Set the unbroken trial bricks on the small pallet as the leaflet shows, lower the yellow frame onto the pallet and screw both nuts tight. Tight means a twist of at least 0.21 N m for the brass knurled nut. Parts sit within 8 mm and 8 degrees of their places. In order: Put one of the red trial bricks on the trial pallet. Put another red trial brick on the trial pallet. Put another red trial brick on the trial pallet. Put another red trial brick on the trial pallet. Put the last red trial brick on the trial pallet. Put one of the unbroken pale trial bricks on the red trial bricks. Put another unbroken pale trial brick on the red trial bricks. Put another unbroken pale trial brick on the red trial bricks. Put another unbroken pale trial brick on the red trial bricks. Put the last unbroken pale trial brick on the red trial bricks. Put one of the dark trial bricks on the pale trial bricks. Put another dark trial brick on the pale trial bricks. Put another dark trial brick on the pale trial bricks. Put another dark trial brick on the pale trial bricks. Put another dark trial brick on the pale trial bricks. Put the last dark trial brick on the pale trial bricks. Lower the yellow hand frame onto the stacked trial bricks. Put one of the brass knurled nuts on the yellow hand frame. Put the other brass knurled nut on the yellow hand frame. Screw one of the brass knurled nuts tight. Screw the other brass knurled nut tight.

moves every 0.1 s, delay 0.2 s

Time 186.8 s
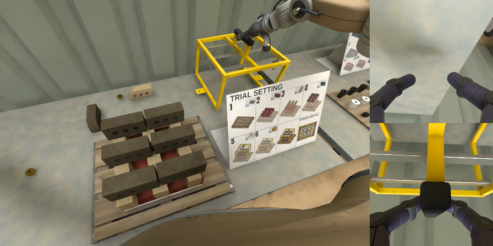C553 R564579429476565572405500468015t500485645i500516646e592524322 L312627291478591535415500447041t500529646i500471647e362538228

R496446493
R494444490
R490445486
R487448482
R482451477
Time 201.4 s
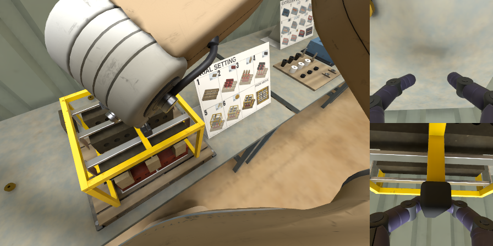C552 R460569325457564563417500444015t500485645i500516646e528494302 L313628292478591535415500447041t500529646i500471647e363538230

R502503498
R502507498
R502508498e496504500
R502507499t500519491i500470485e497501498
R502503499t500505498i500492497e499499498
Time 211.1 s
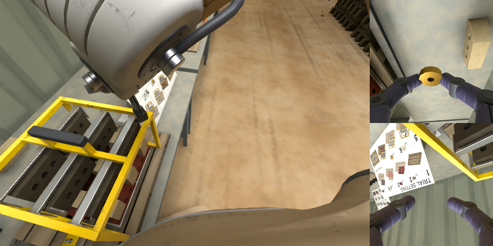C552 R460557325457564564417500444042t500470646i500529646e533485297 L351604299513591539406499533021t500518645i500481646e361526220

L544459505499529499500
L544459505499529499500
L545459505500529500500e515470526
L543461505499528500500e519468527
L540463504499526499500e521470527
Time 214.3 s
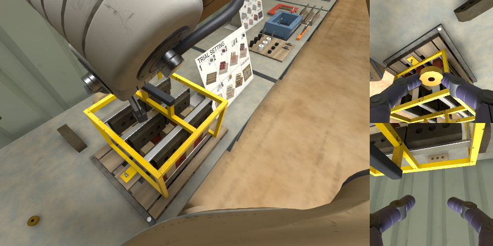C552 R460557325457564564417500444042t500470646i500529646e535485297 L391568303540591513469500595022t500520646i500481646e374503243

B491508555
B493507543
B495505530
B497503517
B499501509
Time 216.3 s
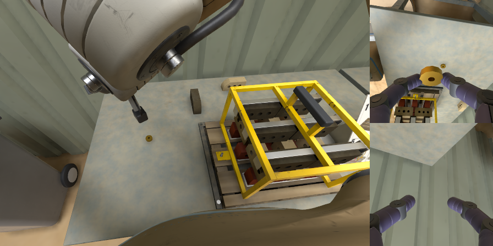C552 R460557325457564564417500444042t500470646i500529646e535485296 L391568303540591513469500595022t500520646i500481646e375503242

B501510543
B501507531
B501504517
hold
Lt500485494i500520492
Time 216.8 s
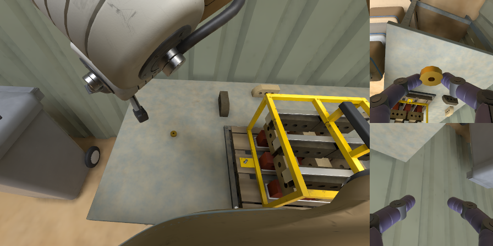C552 R460557325457564564417500444042t500470646i500529646e534485297 L391568303540591513469500595022t500520646i500481646e374503240

hold
hold
hold
R505507502498496499500
R510518506496492497500
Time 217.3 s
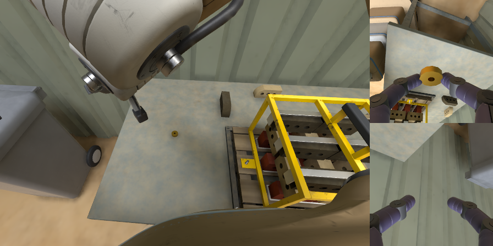C552 R460557325457564564417500444042t500470646i500529646e532485297 L391568303540591513469500595022t500520646i500481646e373503238

R516533512492486494500
R519543515490481491500
R522550517489477489500
R523554517489475487500e536538536
R523556517490474486500e526537527
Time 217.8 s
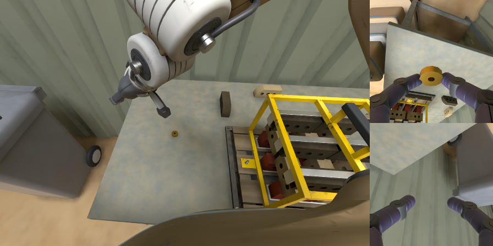C552 R465572329452575546431500428042t500470646i500529646e542493310 L391568303540591513469500595022t500520646i500481646e373503239

R522556518491474485500e514536520
R522557518492474484500e501534514
R522555518494475484500e488530508
R522556517496475484500e477528503
R522555517498475483500e470533500
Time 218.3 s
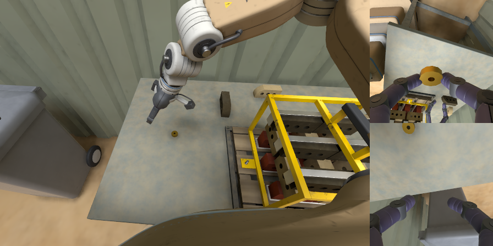C552 R476602338462592512469500405042t500470646i500529646e553511323 L390568303540591513469500595022t500520646i500481646e373503238

R521552516500476484500e468542498
R519549515501478485500e467546494
R515539511501482488500e470540491
R511526506502488492500e478528492
R507511502502494496500
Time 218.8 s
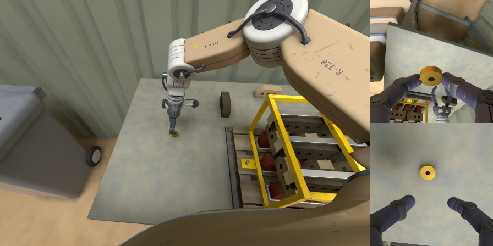C552 R487630346487599498510499401042t500470646i500529646e540529323 L391568303540591513469500595022t500520646i500481646e373502238

R504503500
hold
hold
hold
hold
R501498499
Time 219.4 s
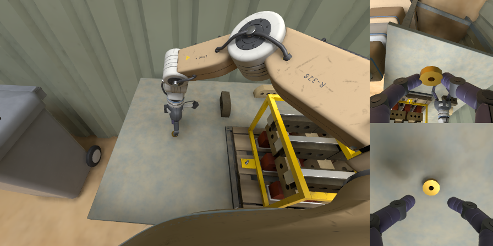C552 R489635348492600498518500402042t500470646i500529646e535536321 L391568303540591513469500595022t500520646i500481646e373503238

R500498499
hold
hold
hold
R503506498 L508497499
R503514498e497519497 L514498499
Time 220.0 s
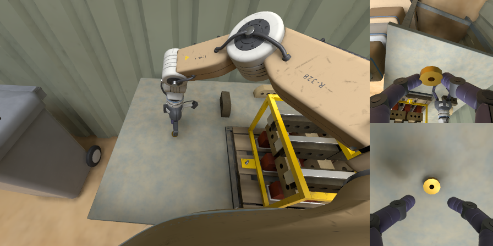C552 R488634348492600498518500402042t500470646i500529646e534536321 L391568303540591513469500595022t500520646i500481646e373503238

R503521497e495527496 L526506499
R504525498e492528494 L536515499
R503521498e492522493 L543523499t500484493i500522491
R502514499t500507500i500494500 L547528500t500480492i500526489
R501506499t500513500i500488500 L550531500t500478490i500530486
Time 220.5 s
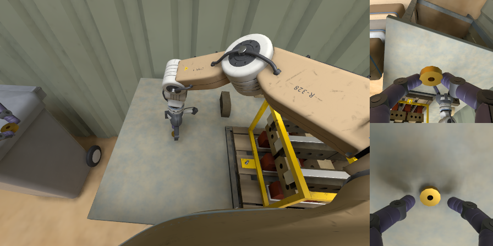C552 R489644347492600498518499402042t500470646i500529646e533544320 L402573303539591513469500595022t500520646i500481646e372505237

R502502499t500512500i500488500 L549531499t500475488i500535482
Rt500507498i500491498 L549531499t500473486i500539479
Rt500517492i500475489 L550532500t500470484i500542475
Rt500528485i500461478 L549531500
Rt500530484i500459475 L550532500e518514532
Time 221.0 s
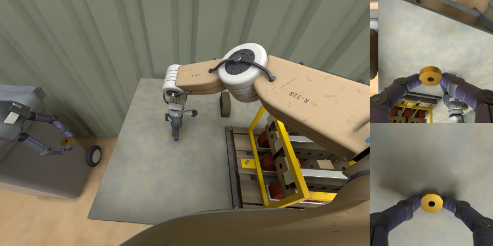C552 R488647348492600499518500402024t500480646i500520646e532548319 L425589304539591513469500595021t500518645i500481646e372513245

R502500498i500459475 L549532500
R502498498t500529485 L548531499
R504490498 L546530500
R506480497 L543528500
R514466496 L535522499
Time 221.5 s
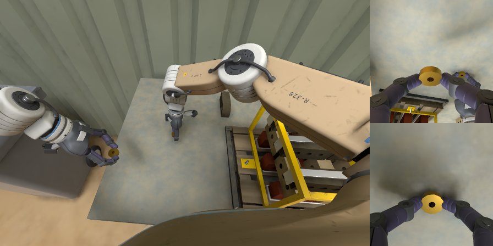C552 R488647347492600498518500402021t500482645i500519645e532548318 L450606304540591512469500595021t500518645i500481646e381521261

R522456494 L524514498
R529450492 L513507499
R533449490 L505502499t500473486i500540477
R536449490499500499500 Lt500479490i500532484
R536450491 Lt500485494i500524490
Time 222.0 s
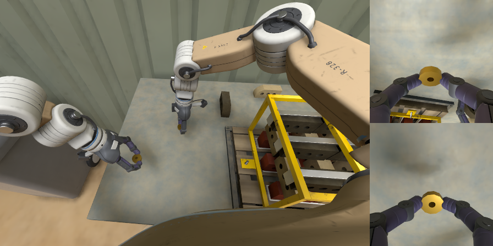C552 R497628345491600500518501402021t500482645i500519645e545534325 L462614304540591513469500595021t500518645i500481646e390528271

R536451491 Lt500487495i500520492
R536451490e537467494
R536451490e535467490
R536450490e535468487
R536451490e533467482
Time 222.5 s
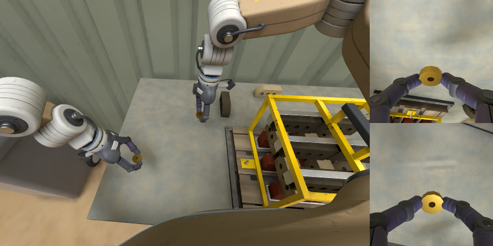C552 R515603341492600500518501402021t500482645i500519645e567517326 L462615304540591513469500595022t500519645i500481646e390529271

R536450490e531467479
R536451491e528466475
R535450490e525465471
R535450490e523467468
R535450490e520471467
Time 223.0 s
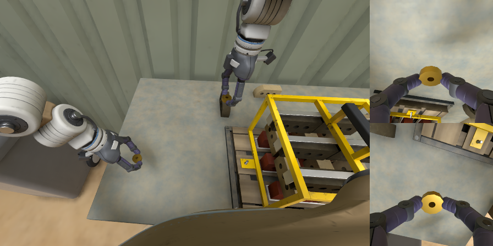C552 R533579337492600500518501402021t500482645i500519645e586500316 L462615304540591513469500595022t500519645i500481646e390529271

R534452491e516474468
R532454491e512478471
R525463492e506484478
R517474494e500488484
R508486496e496492492
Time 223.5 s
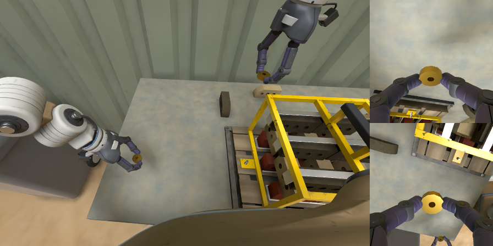C552 R550556334492600499518501402021t500482645i500519645e597486299 L462615304540591513469500595022t500519645i500481646e390529271

Re496495497
R500498498
hold
hold
hold
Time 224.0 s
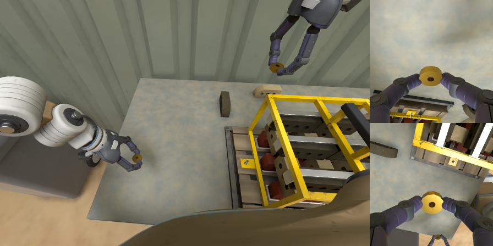C552 R553551333492600499518500402021t500482645i500519645e598482295 L462614304540591513469500595022t500519645i500481646e390529271

L499498498
R498499498 L497499498
L497499498
L498499498
R499498499
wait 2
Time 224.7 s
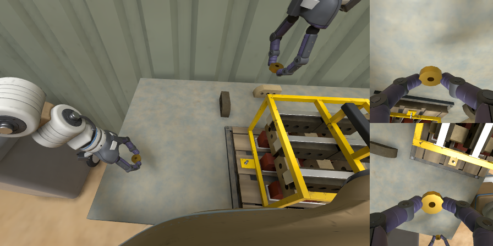C552 R553551333493600499518500402021t500482645i500519645e598482295 L461615304540591513469500595022t500519645i500481646e389529270

B498495495
B494484485
B490471473
L505498499500500501500 B486461463
B484455457
B483453455
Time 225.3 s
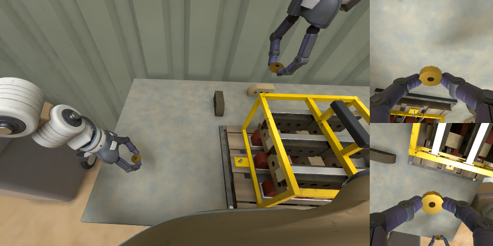C552 R554551333493600499518500402021t500482645i500519645e601482295 L462615304540591513469500595022t500519645i500481646e392529271

B484457459
B488467468
B492478479
R495498498 B497489489
L496499499 B498487488
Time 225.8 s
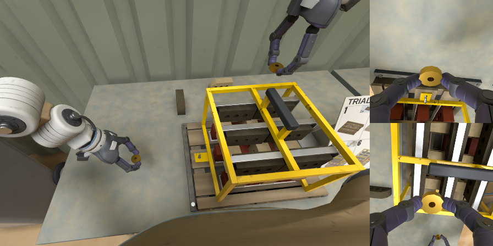C552 R552551333492600499518500402021t500482645i500519645e596482295 L460614304539591513469500595022t500519645i500481646e388529270

B497476478
B495463467
Rt500528486i500458474 B494454459
B494449455
B494453457
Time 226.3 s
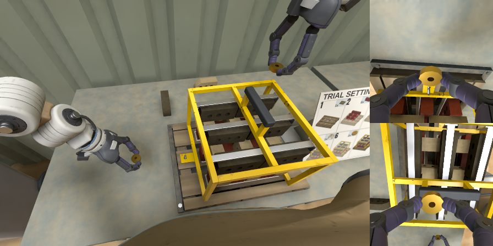C552 R554551333493600499518500402021t500482645i500519645e601482295 L462615304540591513469500595022t500519645i500481646e392529271

B495461464
B497472475
B499486487
hold
hold
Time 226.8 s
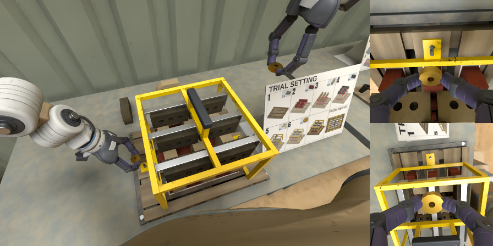C552 R552551332492600499518500402021t500482645i500519645e596482294 L460614304539591513469500595022t500519645i500481646e387529270

hold
hold
hold
hold
hold
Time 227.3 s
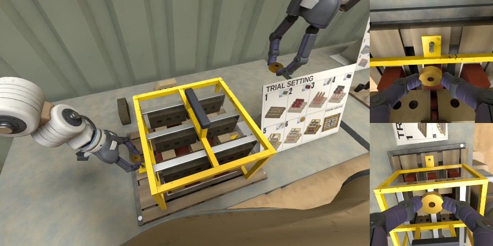C552 R553551333493600499518500402021t500482645i500519645e598482295 L461615304539591513469500595022t500519645i500481646e390529271

hold
R499507498
R499517499500499500500
R499532499500498500500
R499542500500497500500
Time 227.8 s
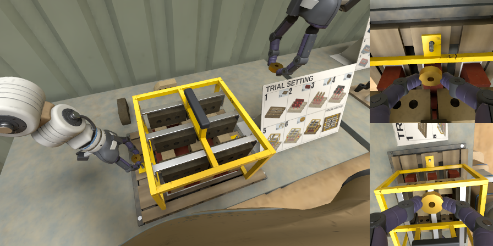C552 R553552333493600499518500402021t500482645i500519645e598483295 L461614304539591513469500595022t500519645i500481646e390529271

R499550499500497500500
R499553499501496500500
R499554499501496501500
R498553499501497501500e503535523
R498553499500497500500e500537524
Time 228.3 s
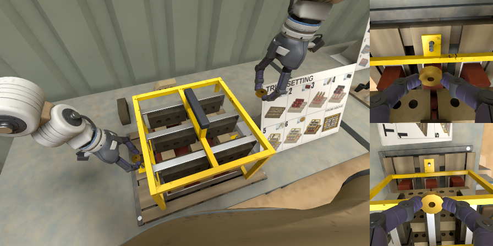C552 R552574333493600498523499403021t500482645i500519645e601493304 L461614304539591513469500595022t500519645i500481646e389529271

R499554500500497500500e498538522
R499552500501497500500e498537519
R499547500501497500500e497536516
R499536499501497501500e499529510
R499526499e497521507
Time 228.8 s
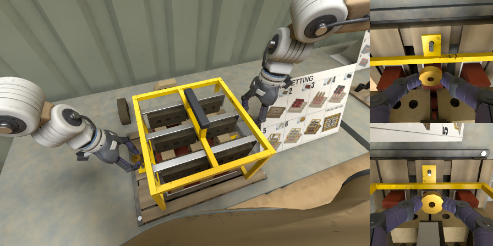C552 R552603334493600497528499404021t500482645i500519645e602511314 L461615304539591513469500595022t500519645i500481646e389529270

R499512499 Lt500487495i500521491
hold
hold
hold
hold
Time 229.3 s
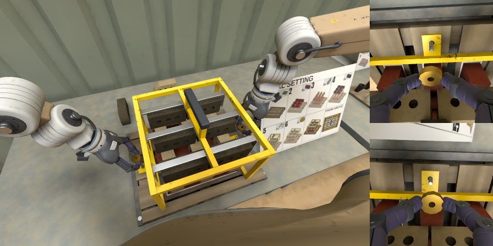C552 R551615334492600497531500405021t500482645i500519645e601520317 L461615304539591513469500595022t500519645i500481646e389529270

hold
R500498499
R501498499
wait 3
R498505499 L501505500
R498512499501499499500 L503512500
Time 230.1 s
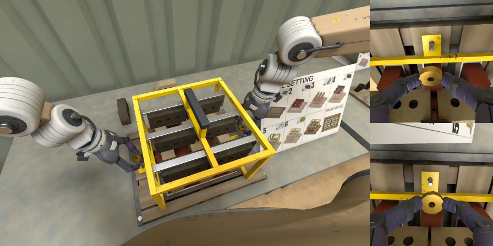C552 R552614334492600497531500405021t500482645i500519645e602520317 L461615304539591513469500595022t500519645i500481646e389529270

R499520499 L503521501
R499524499 L502525501
R499522499 L501523499
R499514499 L500515498t500483494i500526489
R499507498 L499507498t500484494i500524489
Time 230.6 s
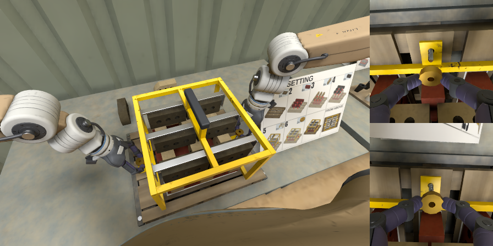C552 R551624334493600498532500405021t500482645i500519645e599524319 L463624305539591512469500595022t500519645i500481646e391534272

Lt500487495i500521491
hold
R500498499
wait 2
L500499499
hold
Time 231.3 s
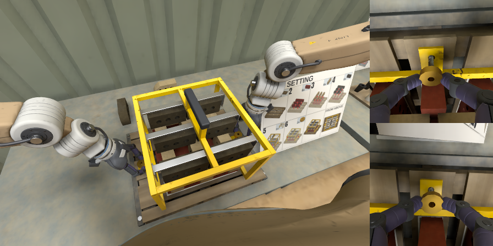C552 R551627334493600498532500405021t500482645i500519645e599527320 L463627305539591513469500595022t500519646i500481646e392538272

L500498499
L500498499
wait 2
Rt500529485i500459476 L499500499
R499501498 L499502499
R499503498 L499503498
R500504499 L499504498
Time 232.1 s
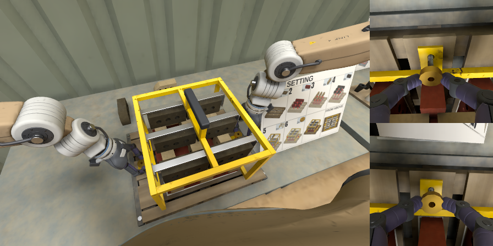C552 R551627334493600498532500405021t500482645i500519645e599527320 L463627305539591513469500595022t500519646i500481646e392538273

R500504499 L499505498t500483493i500525489
R499503499 L499505499t500480491i500529486
R499503499 L500504499t500477489i500533483
R500503498 L500505499t500474488i500537480
R500504498 L500506499t500472486i500540477
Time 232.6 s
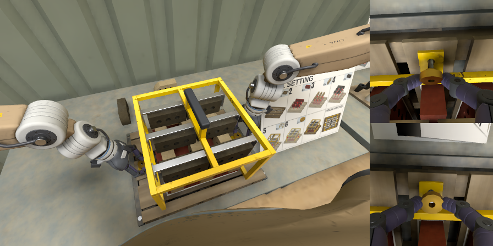C552 R551629334493600498532500405021t500482645i500519645e598529320 L463629305539591513469500595021t500519645i500481646e392539273

R500504499 L500508498t500471485i500542475
R499497499 L500498499
hold
L500499499
hold
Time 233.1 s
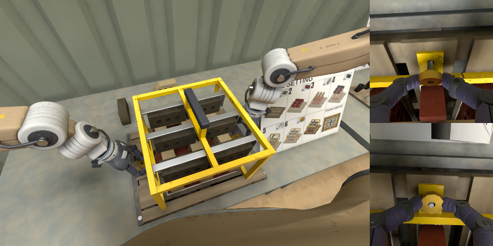C552 R551631335493600498532500405021t500482645i500519645e598530321 L463630305539591513469500595020t500518645i500481645e392540273

hold
R500499499 L500500499
R500500499 L500502499
R500502498 L500504499
R500502499 L500505499
R500503499 L500506499
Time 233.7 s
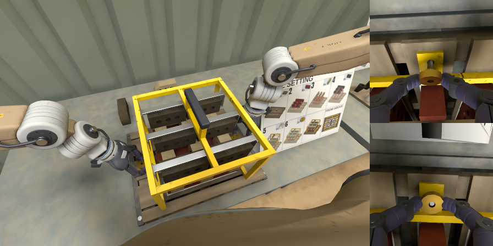C552 R551631334493600498532500405021t500482645i500519645e598530321 L463630305539591513469500595020t500518645i500481646e392540273

R500503499 L500508499
R499502499 L499509498
R500497499 L497496499500500500500
L497491499
hold
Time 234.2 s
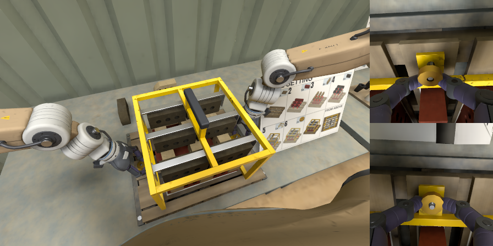C552 R551632335493600498532500405021t500482645i500519645e597531321 L463632305540591513469500595014t500514643i500484645e393542273

hold
hold
L497499498
L497501498
L497503498
L497504498
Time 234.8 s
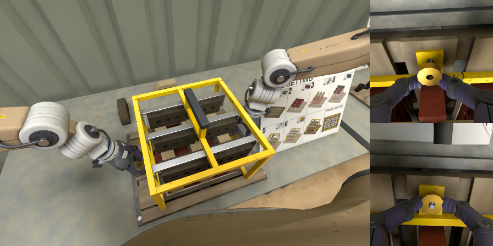C552 R551632334493600498532500405021t500482645i500519645e598530321 L463630305540591513469500595014t500515644i500484645e392541272

L497505498
L497505498
L497504498
hold
hold
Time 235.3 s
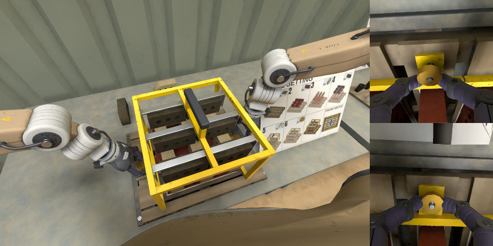C552 R551632334493600498532500405021t500482645i500519645e598530321 L463632305540591513469500595014t500515644i500484645e392542273

hold
L499499499500500500500
hold
hold
hold
L500499499
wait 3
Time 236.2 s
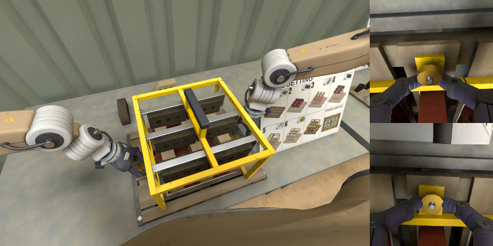C552 R551632334493600498532500405021t500482645i500519645e598530321 L464633305540591513469500595014t500514644i500484645e393543273

R499498499t500523490i500467484 Lt500481491i500531484
Rt500508497i500488496 Lt500493497i500512496
Rt500499500i500501500 Lt500501500i500499500
Rt500497500i500503500 Lt500503500i500497500
Rt500496500i500503500 Lt500505500i500496500
Lt500508501i500494500
Lt500507502i500494501
L499498498t500505502
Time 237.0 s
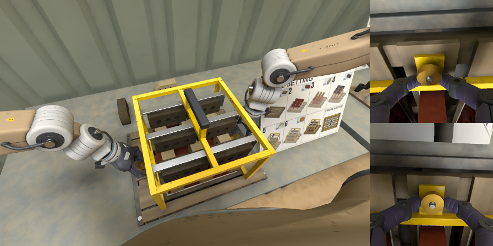C552 R551632335493600498532500405028t500479645i500523646e598530321 L464633306540591513469500595021t500518644i500480646e393543273

R500499498t500499500 L499498498500500501500
Rt500498500i500501500 L498498498497500510500
R500499498t500498501e501505500 L498498497494500519500t500501500
R501500498t500498501i500502501e502506500 L500497498493500524500
R501500499500501501500e503506499 L501497499493499523500
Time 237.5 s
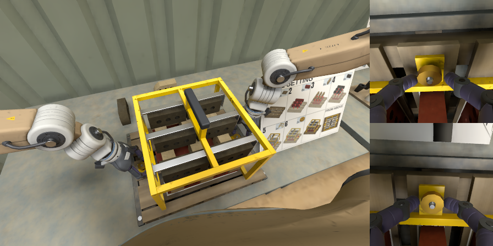C552 R552632335493600498532500405031t500476645i500524646e598530321 L464633305536593511469500595034t500525646i500475647e396541275

R500499499e500504499 L501496499495499516500
R499499498500500500500
hold
hold
hold
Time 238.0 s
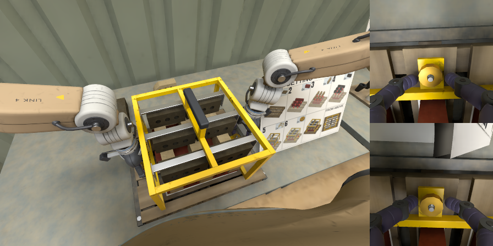C552 R551632334492600498531500405035t500474646i500526647e598532320 L462632305507600502468500595035t500526646i500475647e415535283

hold
hold
R500499498
hold
hold
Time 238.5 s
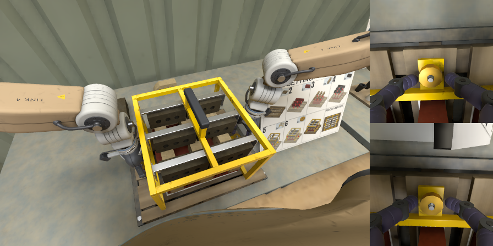C552 R551632334492600498531500405035t500474646i500526647e599532320 L463632305507600502468500595035t500526646i500475647e416535283

hold
R500498499502476501500 L501499499499476500500
R499498500504451501500 L503500499497451499500
R499498499505437501500e498502501 L502500498495437498500
R499498499505436501500 L500499499495436498500
R500498499505436502500 L499499499495436499500e500512499
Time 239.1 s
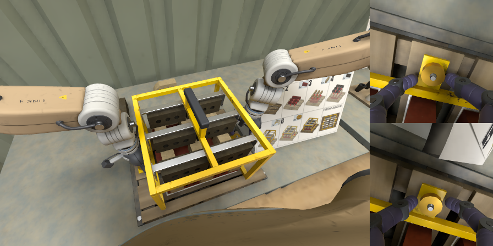C552 R551632334492600498568504427035t500474646i500526647e599532320 L463632305507600503432503573035t500526646i500475647e415537283

R499498499504437502500e499501501 L500499499496438499500
R499498499505438501500 L501500498496438498500i500497501e499504499
R500499498505438501500t500505500i500494500 L501500499496437498500t500499500i500502501e500501500
R500499499505437502500 L503499500495437498500t500492498i500508498e503498501
R500499499504444502500t500501500i500498500 L503499499495444499500t500480493i500524490
